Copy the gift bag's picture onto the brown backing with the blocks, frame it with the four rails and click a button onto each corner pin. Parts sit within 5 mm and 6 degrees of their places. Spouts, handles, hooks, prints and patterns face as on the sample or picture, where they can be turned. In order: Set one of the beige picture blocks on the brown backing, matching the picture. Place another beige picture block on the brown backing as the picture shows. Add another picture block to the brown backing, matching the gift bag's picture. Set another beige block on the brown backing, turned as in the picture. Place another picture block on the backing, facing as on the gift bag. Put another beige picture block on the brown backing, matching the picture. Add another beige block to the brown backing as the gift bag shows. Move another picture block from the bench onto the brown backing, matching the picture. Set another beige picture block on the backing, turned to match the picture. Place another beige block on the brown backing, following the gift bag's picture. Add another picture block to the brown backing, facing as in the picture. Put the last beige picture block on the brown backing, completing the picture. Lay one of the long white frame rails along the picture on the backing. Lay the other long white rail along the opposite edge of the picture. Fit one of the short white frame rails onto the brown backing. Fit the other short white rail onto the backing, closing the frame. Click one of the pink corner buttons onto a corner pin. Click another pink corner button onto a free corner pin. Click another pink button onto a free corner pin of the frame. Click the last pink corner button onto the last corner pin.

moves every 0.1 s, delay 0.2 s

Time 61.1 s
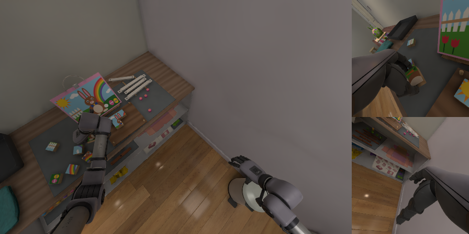C565 R585684259500600500448500586096t515488623i526605624m505606625r484606622l460602603e625608168 L378684304500600500593500536046t515484624i523424625m505424625r488457556l472460551e420645232 E501564

L558510526500483499500
L552511524500484499500
L544510520500487500500
L533508515500490500500
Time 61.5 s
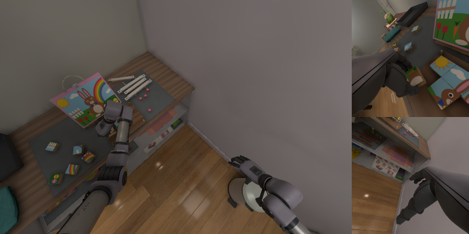C565 R585684259500600500448500586096t515488623i526605624m505606625r484606622l460602603e625608168 L400687314500600500583500556046t515484624i523424625m505424625r488457556l472460551e440641249 E501564

L518505508
L506501503
L500500500
hold
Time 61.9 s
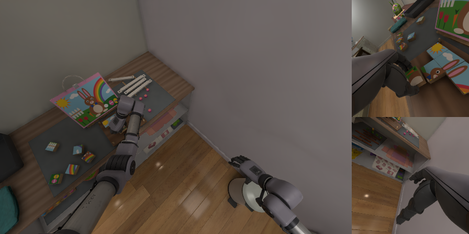C565 R585684259500600500448500586096t515488623i526605624m505606625r484606622l460602603e625608168 L414691321499600500574501568046t515484624i523424625m505424625r488457556l472460551e449634259 E501564

hold
hold
hold
L500500501
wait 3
